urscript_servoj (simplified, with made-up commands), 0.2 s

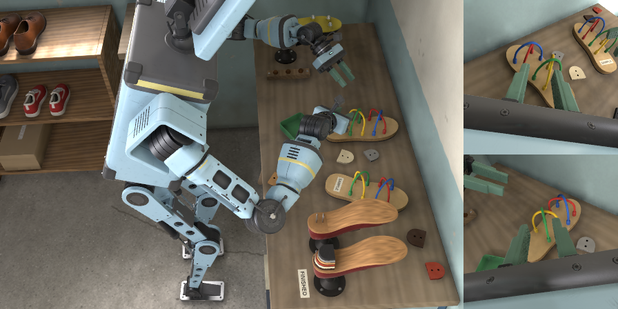R joints 67 25 -55 105 -141 47 13, 565 22 187, 57 69 -45, 77 -63 1, 33. L joints 58 44 -36 101 -107 47 -19, 600 188 178, 57 -65 -50, -75 -66 0, 33. Torso joints 450. Base. Camera 261 -1198 1440, -4 65 -76, 100 -2 -7
right: servoj([1.1624, 0.4354, -0.9664, 1.8354, -2.4568, 0.8141, 0.2347])
right: rq_move(178)
left: servoj([1.0135, 0.7717, -0.6302, 1.7563, -1.8589, 0.8255, -0.3389])
left: rq_move(178)
set_torso([0.450])
set_base([0.000, 0.000, 0.0000])

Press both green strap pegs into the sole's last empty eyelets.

right: servoj([1.1587, 0.4889, -0.9417, 1.9194, -2.4325, 0.8536, 0.2527])
left: servoj([1.0383, 0.8001, -0.6085, 1.7880, -1.8228, 0.8638, -0.3195])
set_base([0.000, 0.000, -0.0001])
